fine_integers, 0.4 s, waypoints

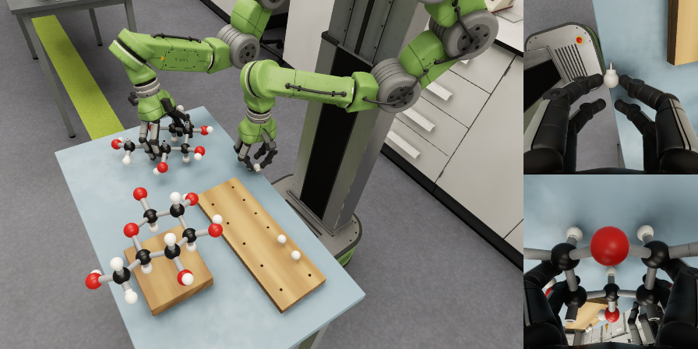R 478 -108 42, -12 31 -94, -93 -36 0, 92, tips 16 -58 146, 18 50 145, -18 51 145, -18 -51 145. L 318 43 17, 0 0 -100, 96 -27 0, 17, tips 18 16 147, 18 -16 147, -18 -14 147, -18 13 147. Base. Camera 781 573 716, -47 -50 -73, -78 62 8
47822,-10831,4219,-24172,16504,4144,9207,1648,-5779,14560,1842,5029,14528,-1842,5110,14524,-1842,-5069,14515,31814,4276,1703,25058,18939,-66,1676,1833,1631,14726,1842,-1645,14740,-1842,-1383,14692,-1842,1289,14653,0,0,0

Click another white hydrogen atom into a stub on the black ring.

47826,-10816,4158,-24150,16478,4144,7722,1822,-2225,14446,1742,225,13730,-1942,211,13728,-1942,-298,13731,31812,4316,1585,25073,18916,-69,10,1833,414,14294,1842,-84,14113,-1842,-13,14087,-1842,157,14121,-5,5,-1
